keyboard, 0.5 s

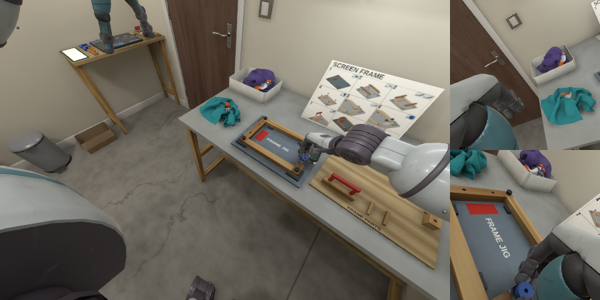R 335 535 380, -1 100 -1, 7 1 100, 16, tips 21 40 153, 34 77 154, 9 76 155. L -270 155 527, 0 100 0, -46 0 -89, 119, tips 21 13 152, 30 -130 154, 6 -130 154. Base. Camera 600, 0 78 62, 100 0 0

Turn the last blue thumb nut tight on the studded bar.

R> a2 f1 w1 e57 x14 thumb -2 -11 3 index 1 5 2 middle 0 5 2
